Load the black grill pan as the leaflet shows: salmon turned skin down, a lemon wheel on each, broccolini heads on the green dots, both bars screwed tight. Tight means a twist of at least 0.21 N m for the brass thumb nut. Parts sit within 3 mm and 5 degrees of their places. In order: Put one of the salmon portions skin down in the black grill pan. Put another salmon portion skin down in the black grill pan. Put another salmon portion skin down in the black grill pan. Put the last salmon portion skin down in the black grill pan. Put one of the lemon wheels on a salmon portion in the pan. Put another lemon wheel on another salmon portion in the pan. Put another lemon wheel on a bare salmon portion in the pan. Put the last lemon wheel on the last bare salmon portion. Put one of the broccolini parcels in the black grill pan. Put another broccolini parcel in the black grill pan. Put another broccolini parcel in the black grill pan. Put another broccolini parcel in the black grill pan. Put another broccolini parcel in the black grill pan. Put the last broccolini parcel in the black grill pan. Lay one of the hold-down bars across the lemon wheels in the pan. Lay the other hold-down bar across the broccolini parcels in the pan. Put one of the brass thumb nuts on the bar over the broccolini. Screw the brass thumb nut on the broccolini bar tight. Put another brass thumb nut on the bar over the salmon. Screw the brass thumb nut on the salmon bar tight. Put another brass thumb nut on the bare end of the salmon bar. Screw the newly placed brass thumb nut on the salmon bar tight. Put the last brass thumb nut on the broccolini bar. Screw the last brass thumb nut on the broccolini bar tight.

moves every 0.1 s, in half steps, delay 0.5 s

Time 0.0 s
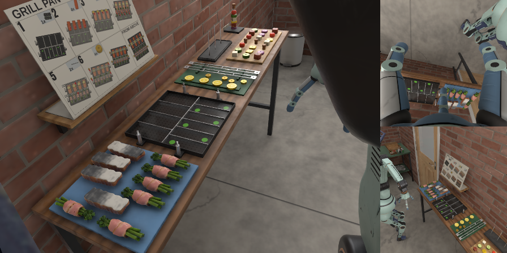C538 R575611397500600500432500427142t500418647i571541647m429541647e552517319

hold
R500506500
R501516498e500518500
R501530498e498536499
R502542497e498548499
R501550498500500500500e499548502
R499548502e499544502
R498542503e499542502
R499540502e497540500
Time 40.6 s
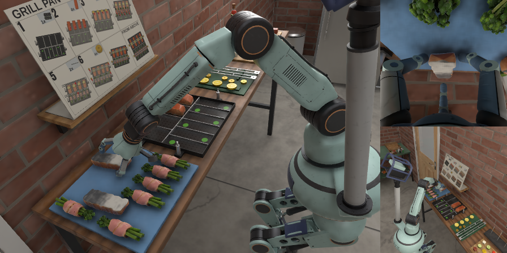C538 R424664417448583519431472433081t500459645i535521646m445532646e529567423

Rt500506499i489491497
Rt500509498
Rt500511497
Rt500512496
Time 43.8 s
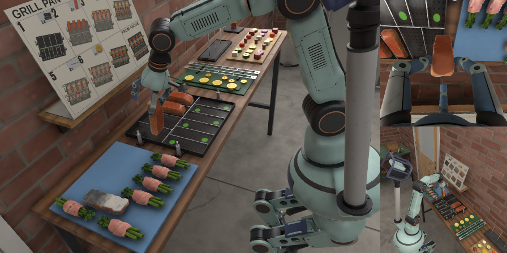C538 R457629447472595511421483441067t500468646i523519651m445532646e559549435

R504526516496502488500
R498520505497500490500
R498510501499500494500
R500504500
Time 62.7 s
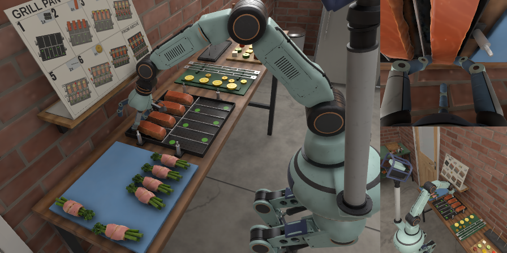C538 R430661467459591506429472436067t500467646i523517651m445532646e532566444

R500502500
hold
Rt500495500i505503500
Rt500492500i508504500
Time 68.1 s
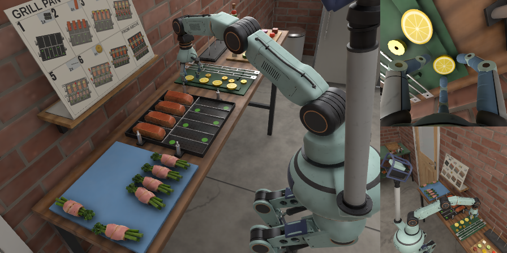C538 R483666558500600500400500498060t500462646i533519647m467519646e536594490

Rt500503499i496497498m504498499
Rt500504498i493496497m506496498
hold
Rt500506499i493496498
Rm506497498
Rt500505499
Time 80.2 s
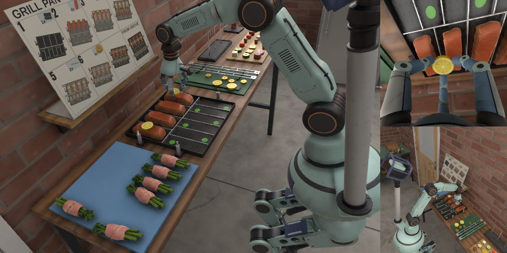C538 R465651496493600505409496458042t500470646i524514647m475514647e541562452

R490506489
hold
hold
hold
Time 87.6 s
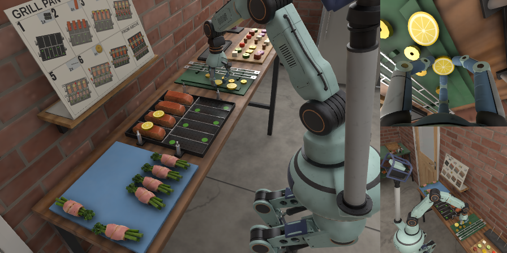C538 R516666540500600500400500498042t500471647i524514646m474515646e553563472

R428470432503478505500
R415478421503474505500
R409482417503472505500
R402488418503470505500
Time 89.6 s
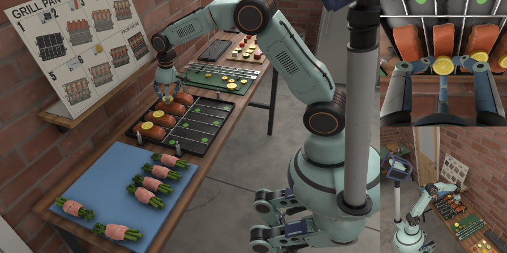C538 R462656497489599505416494446042t500471647i524514647m474515646e539563454

hold
hold
Rt500504498i495497498m505498498
Rt500501500i498499500m502499500
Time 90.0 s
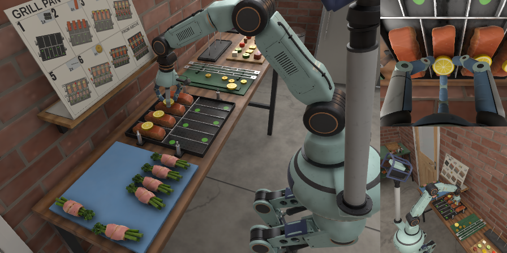C538 R462660497491599505416495446042t500471647i524514647m474515646e538565454

Rt500499500i501501500m499500500
Rt500497500i503502500m497501500
Rt500495500i504502500m496502500
Rt500494500i506503500m495503500
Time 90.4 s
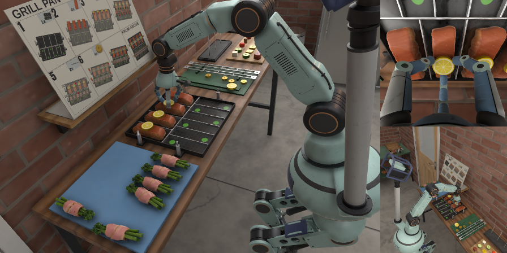C538 R462661497491599505416495446042t500471647i524514647m474515646e538565455

Rt500496500i504502500m498502500
hold
hold
hold
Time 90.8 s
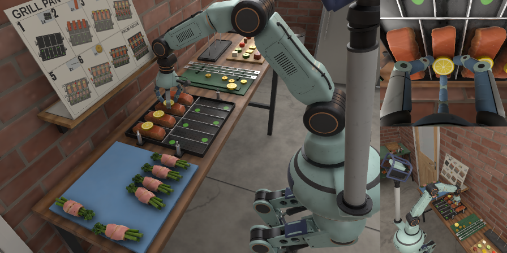C538 R462661497491599505416495446048t500468647i527516647m471516646e538565455

R501490502t500498500i502501500m498501500
R504480503
R518470509500496500500
R538466516499492498500
R563466530500488496500
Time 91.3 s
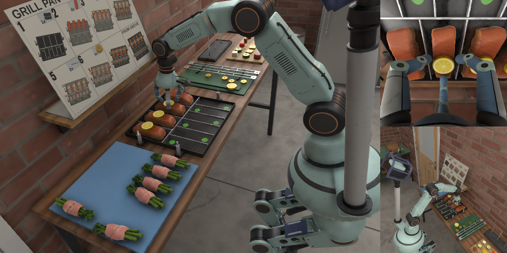C538 R462661497491599505416495446056t500464647i531518647m469518646e538565454

R583472542500482496500
R598478548497480495500
R600484549497480495500
R604488551499478494500
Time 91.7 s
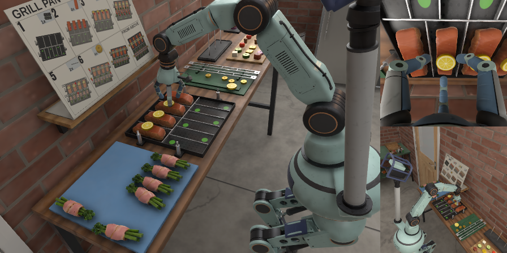C538 R466655499491599504418495443059t500462647i532519647m467519646e541562454

R604490551499478494500
R606492550499478494500
R606496550499478494500
R601506546499480494500
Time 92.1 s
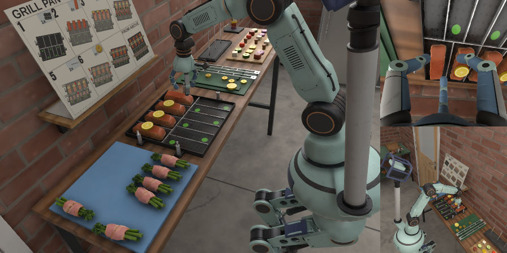C538 R486650509493600502426496433060t500462647i533519647m467519646e551556454

R599514545501480493500
R583518537502482495500
R567520528501486497500
R543518518501492497500
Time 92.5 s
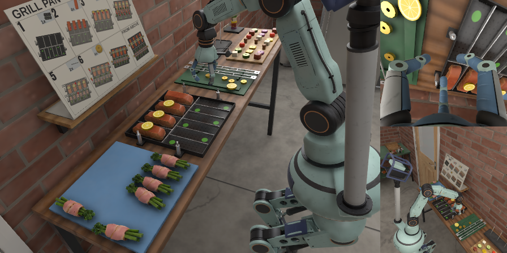C538 R506649518496600500437498422060t500462647i533519647m467519646e557553454

R524512512501496497500
R509506504
R503502501
hold
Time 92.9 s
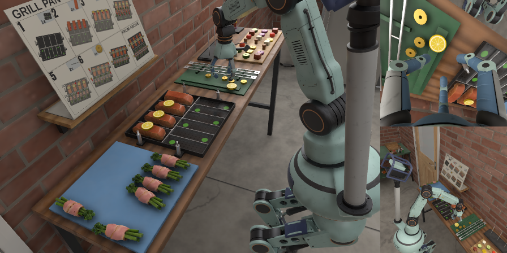C538 R527652527499600500449499414060t500462647i533519647m467519646e563552457

R500500500
R500504500
R500514500
R500526500
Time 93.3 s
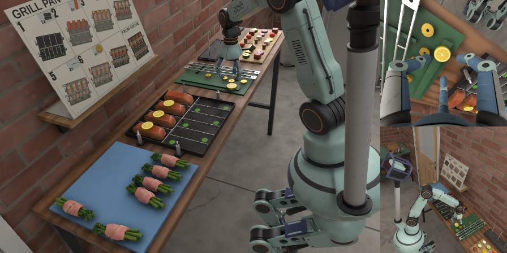C538 R531654529500600500451500413060t500462647i533519647m467519646e563552458

R501542502
R501552502
R500544500
R502530499
R500514500
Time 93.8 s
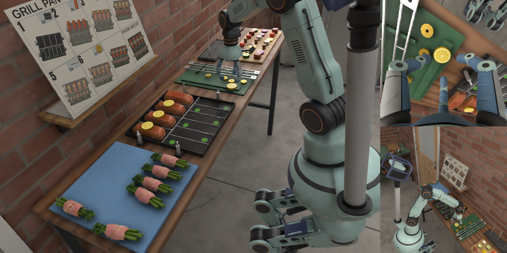C538 R531657529500600500451500413060t500462647i533519647m467519646e562553459

hold
hold
hold
Rt500512500i490494500m510494500
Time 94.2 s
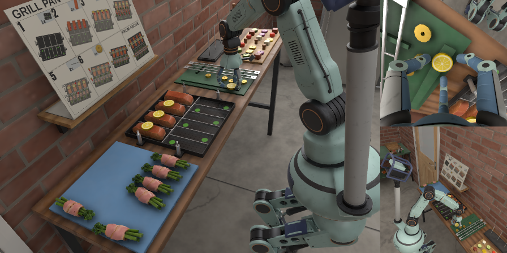C538 R531666529500600500451500413060t500462647i533519647m467519646e560555462

hold
Rt500502499i497498499m502499499
Rt500505498i493496497m507496498
Rt500506498i492495497
hold
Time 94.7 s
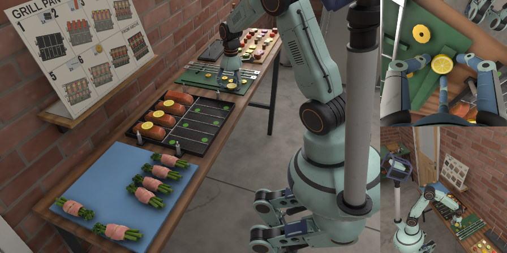C538 R531666529500600500451500413055t500465647i531518647m469518646e560555462

Rm507496498
hold
hold
hold
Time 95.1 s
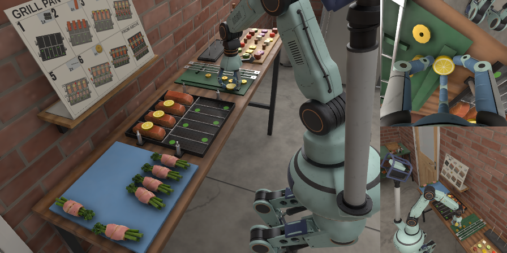C538 R531666529500600500451500413042t500471646i525514646m474515646e560555462

R500496500
R500486500
R493472499
R478460498500504500500
R454458495500508500500
R425460490497514499500
R404468485497520499500
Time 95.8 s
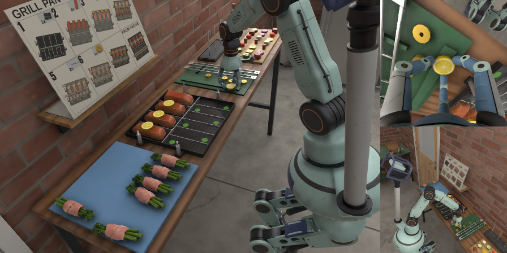C538 R531666529500600500451500413042t500471646i525514646m474515646e560555462

R393476477500524500500
R388484469500524500500
R390492463499526503500
R390500463499528503500
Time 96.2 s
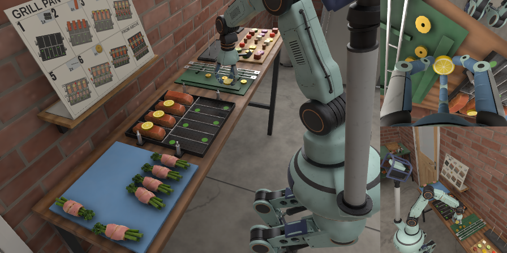C538 R526658528500600500448500414042t500471646i525514646m475515646e560554460

R391506465501528502500
R402510473501524502500
R415514481501522502500
R439514492501516502500
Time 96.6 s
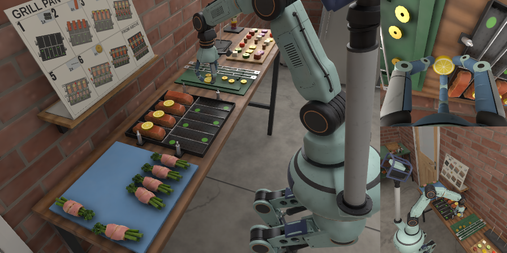C538 R500652523501600499433500426042t500471646i525514646m475515646e551559461

R462512497500510500500
R481508499
R491504500
R498500501499500503500i493497498
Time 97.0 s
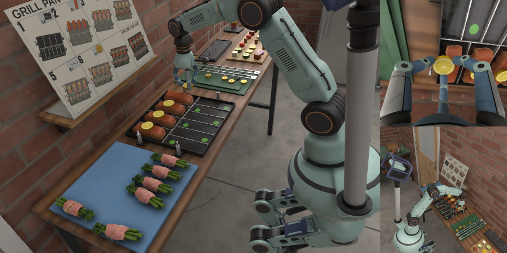C538 R478654516500600500420500440042t500471646i525514646m475515646e540567463

hold
hold
R503512501
R504522500
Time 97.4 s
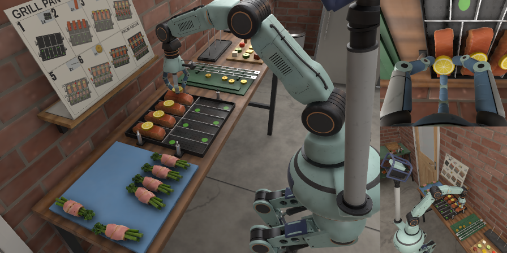C538 R470656515501600500416501446042t500471646i525514646m475515646e536570464

R503524501
R500520500
R500514500
hold
